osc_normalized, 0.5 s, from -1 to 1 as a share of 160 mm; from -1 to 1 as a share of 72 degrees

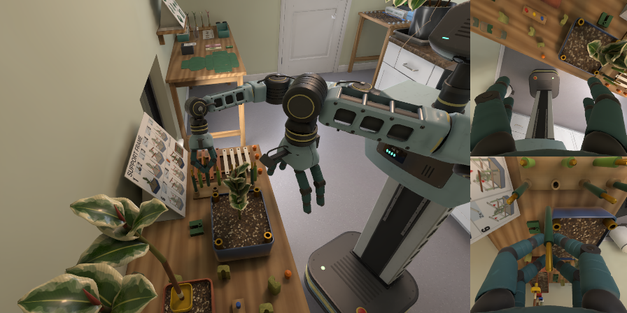R 574 -423 212, 13 31 -94, -92 39 0, 7, tips 19 -12 130, 19 12 131, -19 5 128, -19 -5 128. L 486 -61 399, 0 0 -100, 0 -100 0, 112, tips 19 66 131, 19 -66 131, -19 -66 131, -19 66 131. Base. Camera 779 233 834, -34 -68 -65, -87 49 -6

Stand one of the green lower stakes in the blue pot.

[0.069, 0.213, 0.071, 0.000, 0.000, 0.000, 1.00, 0.000, 0.000, 0.000, 0.000, 0.000, 0.000, 0.000, 0.000, 0.000, 0.000, 0.000, 0.000, -0.002, 0.000, 0.001, 0.000, 0.000, 0.000, -1.00, 0.000, 0.000, 0.000, 0.000, 0.000, 0.000, 0.000, 0.000, 0.000, 0.000, 0.000, 0.000, 0.000, 0.000, 0.000]
